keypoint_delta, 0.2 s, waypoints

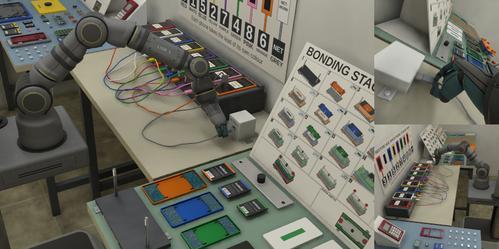R 119 775 1165, 20 96 17, 29 11 -95, 0, tips 13 33 90, 16 44 92, 5 38 53. Base. Camera 802, 1 54 84, 100 -2 0

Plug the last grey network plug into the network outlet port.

R502499501t503509495i501492494m500500500 B500500500
